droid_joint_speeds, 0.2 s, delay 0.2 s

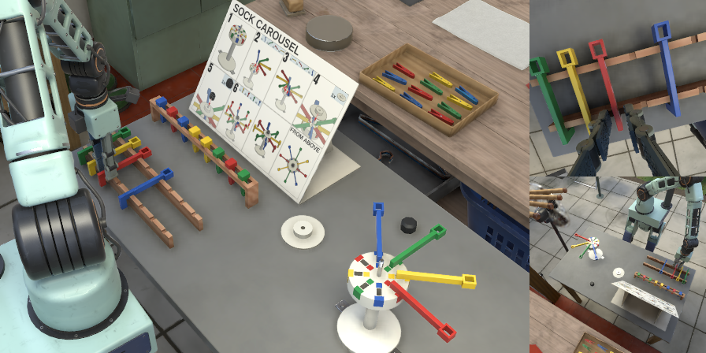R joints -75 45 -16 107 21 32 40, 256 417 56, 0 -1 -100, 7 -100 1, 24. Torso joints 393. Base. Camera -121 -688 1152, 41 57 -71, 82 -58 0

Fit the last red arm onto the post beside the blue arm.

[0.00, 0.00, 0.00, -0.01, 0.00, 0.00, 0.00, 1.00, 0.000, 0.000, 0.000, 0.00]
